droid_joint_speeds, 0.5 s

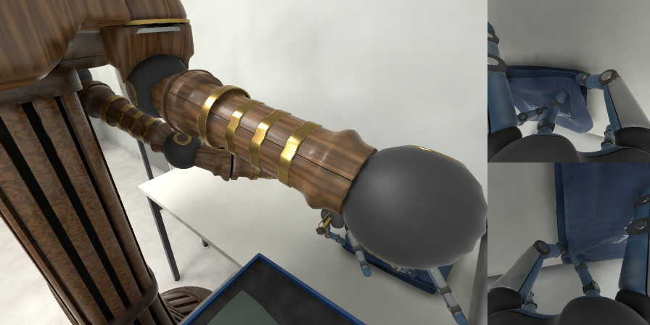R joints 103 84 -123 103 52 -51 69, 436 -757 61, 22 -26 -94, 61 -71 35, 12, tips 0 -14 179, 143 0 160, -1 18 181, -146 0 157. L joints -84 63 73 38 -56 -56 -12, 464 -572 60, 20 -32 -93, -49 78 -38, 30, tips 0 32 180, 146 0 158, 1 -17 181, -146 0 157. Torso joints 441. Base. Camera -206 -686 694, 68 57 -47, 61 -79 -8

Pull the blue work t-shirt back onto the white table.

[0.00, 0.00, 0.00, 0.00, 0.00, 0.00, 0.00, 1.00, 0.000, 0.018, 0.003, 0.000, 0.000, 0.000, 0.000, 0.000, 0.000, 0.000, 0.000, 0.000, 0.00, 0.00, 0.00, 0.00, 0.00, 0.00, 0.00, 1.00, 0.000, -0.050, -0.026, -0.023, 0.000, 0.020, 0.000, 0.057, -0.042, 0.027, 0.000, 0.021, 0.000, 0.000, 0.000, 0.000]
